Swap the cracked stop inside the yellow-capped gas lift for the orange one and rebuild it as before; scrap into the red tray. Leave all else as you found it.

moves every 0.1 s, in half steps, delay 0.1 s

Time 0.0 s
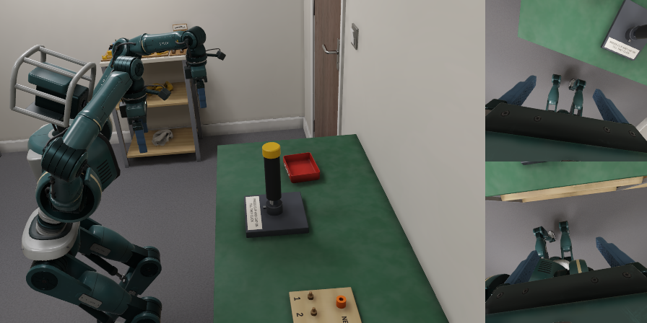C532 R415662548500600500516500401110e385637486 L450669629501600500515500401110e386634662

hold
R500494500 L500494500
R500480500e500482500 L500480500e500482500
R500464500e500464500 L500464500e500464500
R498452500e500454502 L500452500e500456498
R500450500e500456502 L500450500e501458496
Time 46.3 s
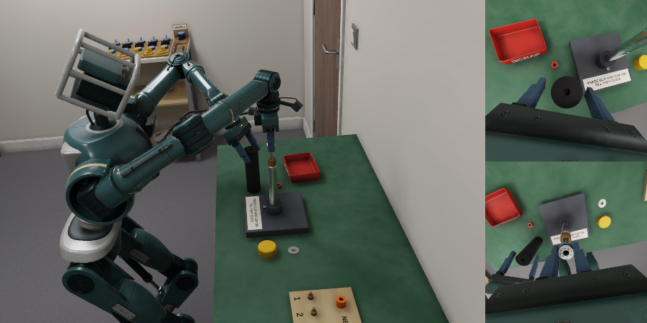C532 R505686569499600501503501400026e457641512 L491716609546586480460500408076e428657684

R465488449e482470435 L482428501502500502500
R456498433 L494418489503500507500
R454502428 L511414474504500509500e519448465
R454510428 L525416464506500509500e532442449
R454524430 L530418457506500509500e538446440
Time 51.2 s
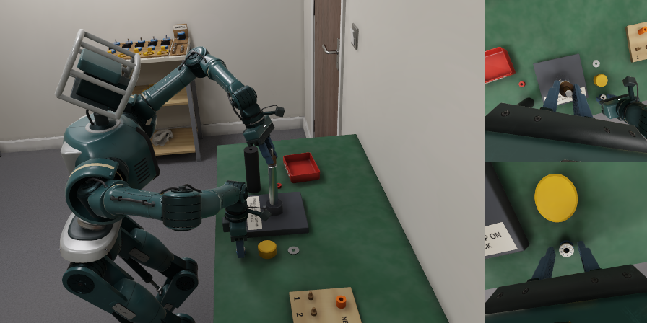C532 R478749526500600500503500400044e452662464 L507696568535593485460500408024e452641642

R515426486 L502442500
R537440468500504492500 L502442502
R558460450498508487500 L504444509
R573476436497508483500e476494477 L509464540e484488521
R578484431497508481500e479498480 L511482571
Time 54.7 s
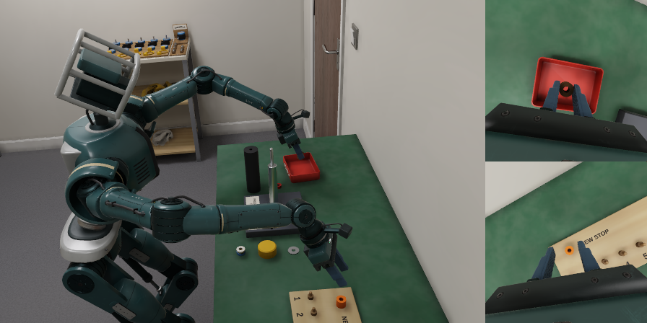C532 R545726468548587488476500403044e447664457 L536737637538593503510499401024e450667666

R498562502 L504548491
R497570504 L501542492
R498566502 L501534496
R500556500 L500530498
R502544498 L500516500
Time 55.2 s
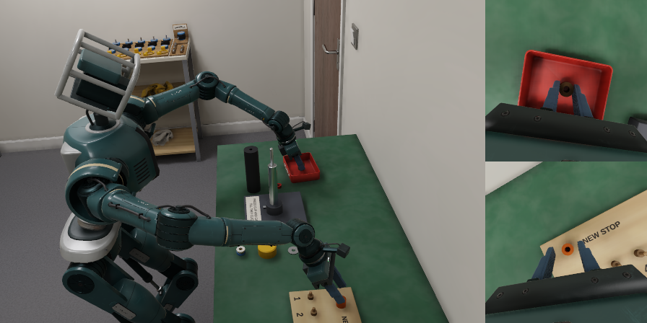C532 R545742468548587488476500403044e448670457 L537748635538593504510500401024e452671663

R504536499
R504520499
R502506500
hold
hold
R500500500500500500460 L500502500500500500520
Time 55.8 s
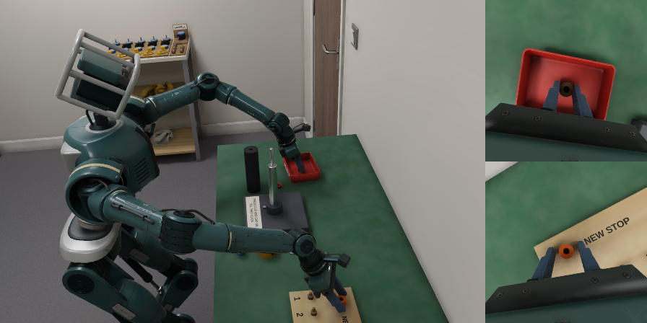C532 R545749468548587488476500403044e450674458 L537749635538593503510499401024e453672663

R500500500500500500460 L500500500
R500500500500500500461
hold
hold
hold
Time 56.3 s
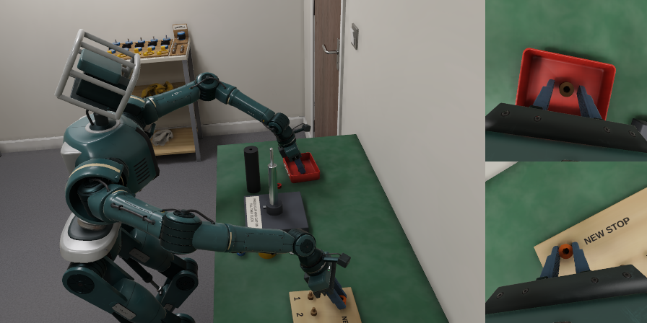C532 R545749468548587488476500403024e450674458 L537749635538593503510499401044e453672663

hold
R500496500 L500496500
R500478500 L496476499
R498458502 L493452497
R492446509500496500500e489468492 L487426493
R486444520500490502500 L485410493
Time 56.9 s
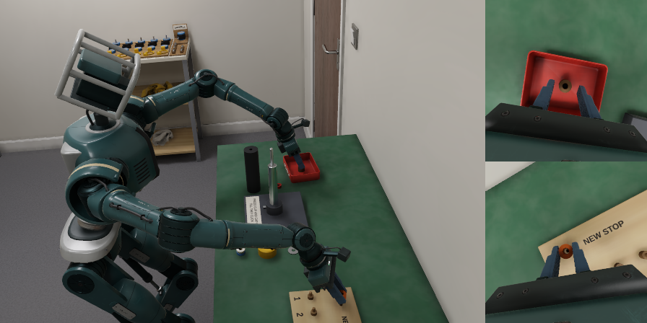C532 R545743468548587489476500403024e449672458 L536742634538593503510500401044e452669664

R475434536500484502500 L485402493
R464428550500478500500 L483402493e480452508
R459424555500474500500 L478402490500502500500e476448508
R457424557502472500500 L466406485500506498500
R458422559502472500500 L449422478500514498500
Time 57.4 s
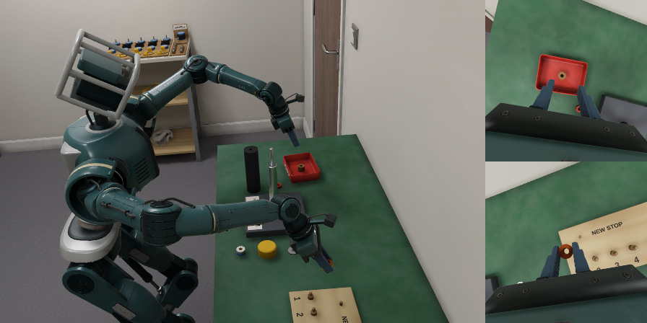C532 R537723480550587497495500400024e442662452 L530716632538592503509499400044e446657667

R458422559500474500500 L433440469499520496500
R458422559500474502500 L420464462499526494500
R457424557500474502500 L412484461500528492500
R456424559500472500500e482470499 L408496456498530491500
R458426559502474500500 L407500456497532493500
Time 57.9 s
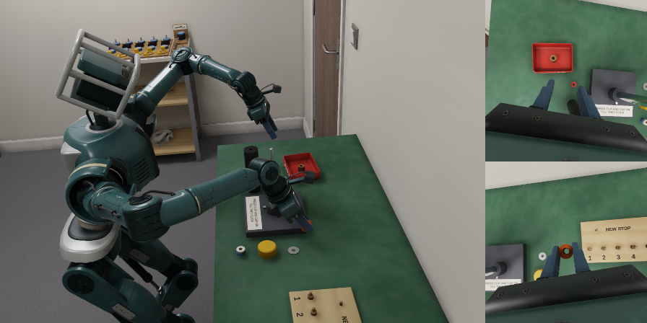C532 R525702496549587510521500402024e435656449 L509704623544590494487500401044e433651677

R461430566502476500500 L408502458497532493500e455506532
R463434577500478500500 L414502459497530493500
R466446583500482500500 L431502469499524496500
R471458590500484502500 L451502479499516496500
R476472597500488502500e522464543 L476502487498508498500
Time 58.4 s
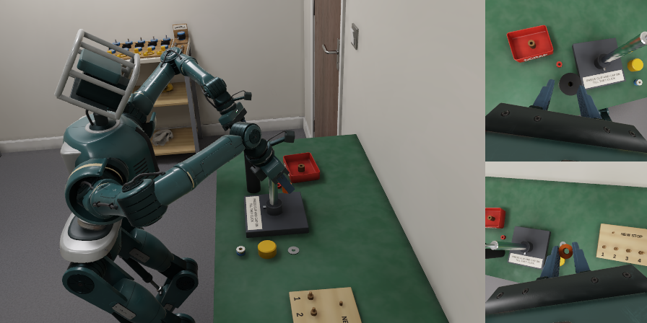C532 R514685516546587520540500408024e434648452 L488704613546587481462500407044e422653686

R481480602500494500500
R485490601 L500500500500502502500
R489496600 L500500500
R491500604e532474569
R491500604e527474572
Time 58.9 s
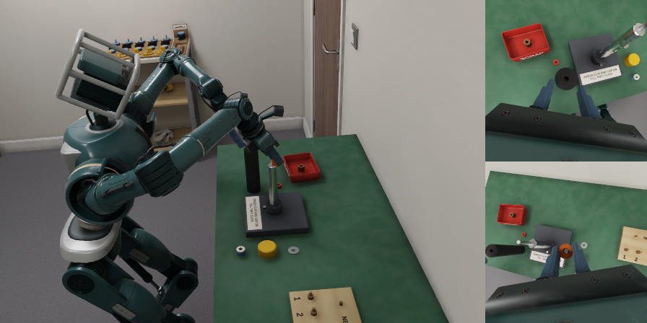C532 R509681543544587522544500410024e442639467 L486705612546586480460500408044e421654687

R491498602502498498500e526476576
R490498596 L500500500
R491500578
R496500554
R499500528500500500500
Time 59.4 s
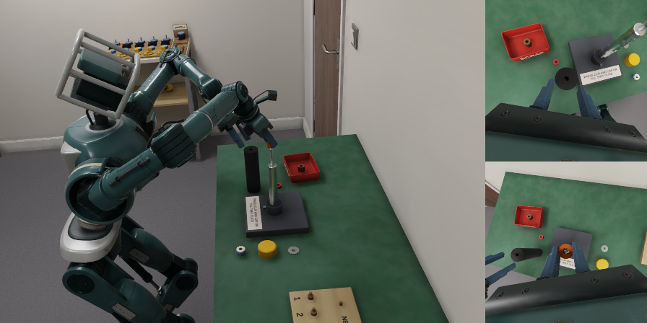C532 R507681568544587523545501410024e449634486 L486705612546586480460500408044e421654687

hold
hold
hold
hold
R500510500 L500500500500500500532
R500518498
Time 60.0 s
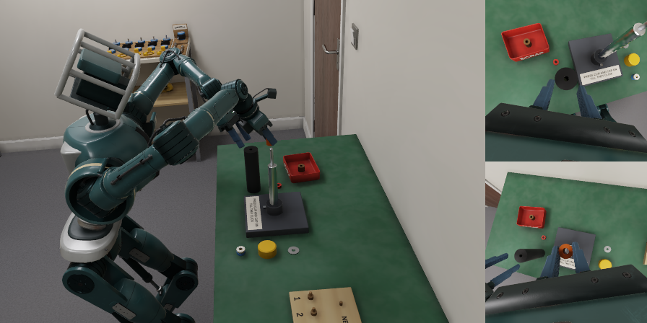C532 R506681570544587523545501410024e450634489 L486705612546586480460500408044e421654687

R500520498
R500514500
R500512500
R500510500
R498508500
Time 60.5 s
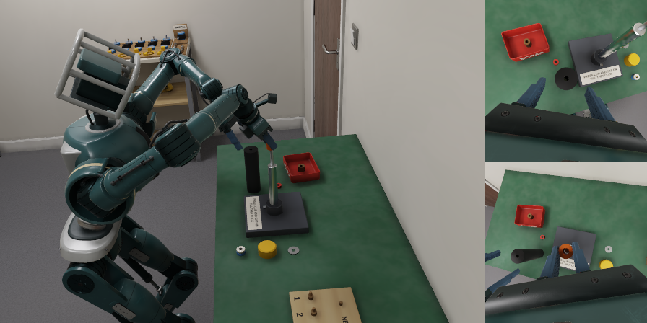C532 R507685570544587523544501410024e451635489 L486705612546586480460500408076e421654687

hold
hold
R498500500
R500492500
R500492498
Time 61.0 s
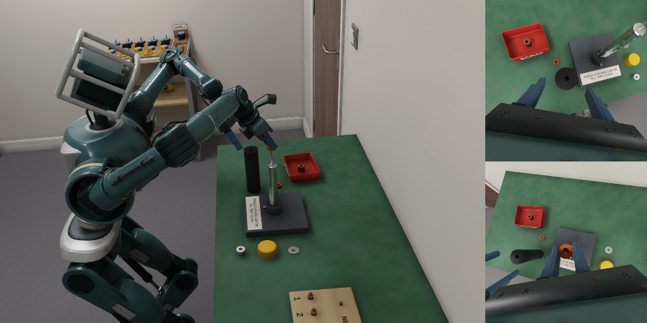C532 R507685570545587523544501410024e451635489 L486705612546586480460500408076e421654687

hold
R500502498
R500506500
R500508500
R500508500
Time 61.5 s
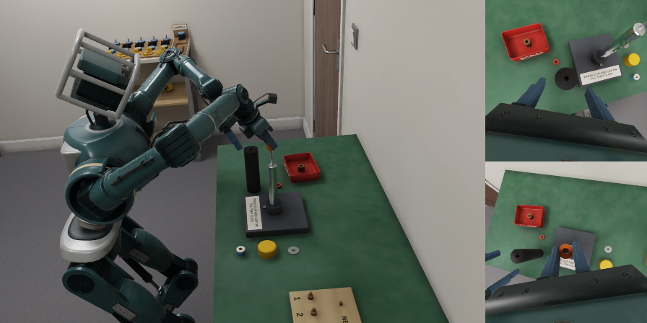C532 R507685569544587523544501410024e451635489 L486705612546586480460500408076e421654687

hold
R500506498
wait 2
R500500498
R500492500
R500492502
